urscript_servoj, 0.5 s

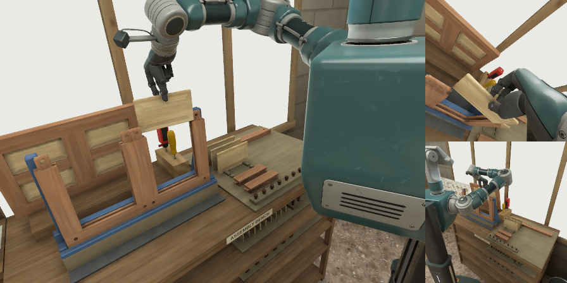R joints 116 39 -98 111 73 -100 90, 532 -124 399, -2 -12 -99, 90 -43 3, 3, tips 15 36 125, 24 55 125, 3 52 124, -10 43 56, -22 41 51. Torso joints 760. Base. Camera 69 388 567, 47 -77 -43, -87 -49 -8
servoj([2.0323, 0.6766, -1.7160, 1.9396, 1.2820, -1.7444, 1.5765])
rq_move(248)
set_thumb([0.015, 0.036, 0.125])
set_index([0.024, 0.055, 0.125])
set_middle([0.003, 0.052, 0.124])
set_ring([-0.010, 0.043, 0.056])
set_little([-0.022, 0.041, 0.051])
set_torso([0.760])
set_base([0.000, 0.000, 0.0000])

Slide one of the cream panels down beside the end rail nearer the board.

servoj([2.0105, 0.7358, -1.6881, 1.9609, 1.2858, -1.6466, 1.4168])
rq_move(255)
set_thumb([0.016, 0.057, 0.117])
set_index([0.022, 0.046, 0.121])
set_middle([0.005, 0.040, 0.118])
set_little([-0.021, 0.041, 0.051])
